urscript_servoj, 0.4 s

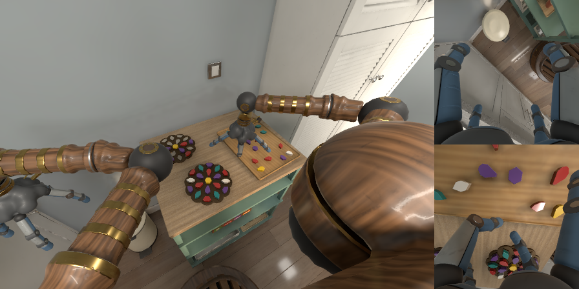R joints 81 87 -101 120 82 -82 -102, 538 -452 63, 1 0 -100, -78 63 -1, 29, tips 0 -24 179, 146 0 158, 0 24 179, -146 0 157. L joints -45 79 87 116 -81 -97 20, 604 328 119, 0 0 -100, 0 -100 0, 195, tips 0 110 179, 110 0 179, 0 -110 179, -110 0 179. Torso joints 344. Base. Head -32 46. Camera 105 -46 710, 59 -37 -72, -53 -85 0
servoj([1.4200, 1.5174, -1.7573, 2.0876, 1.4229, -1.4246, -1.7780]) # right
rq_move(217) # right
set_thumb([0.000, -0.024, 0.179]) # right
set_index([0.146, 0.000, 0.158]) # right
set_middle([0.000, 0.024, 0.179]) # right
set_ring([-0.146, 0.000, 0.157]) # right
servoj([-0.7854, 1.3813, 1.5250, 2.0193, -1.4170, -1.6934, 0.3508]) # left
rq_move(0) # left
set_thumb([0.000, 0.110, 0.179]) # left
set_index([0.110, 0.000, 0.179]) # left
set_middle([0.000, -0.110, 0.179]) # left
set_ring([-0.110, 0.000, 0.179]) # left
set_torso([0.344])
set_base([0.000, 0.000, 0.0000])
set_head([-0.5574, 0.8021])

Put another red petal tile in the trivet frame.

servoj([1.6097, 1.5606, -1.7868, 2.1234, 1.4415, -1.3933, -2.0735]) # right
rq_move(218) # right
set_index([0.145, 0.000, 0.158]) # right
servoj([-0.7849, 1.3828, 1.5223, 2.0187, -1.4195, -1.6945, 0.3507]) # left
set_torso([0.343])
set_base([0.000, 0.000, 0.0001])
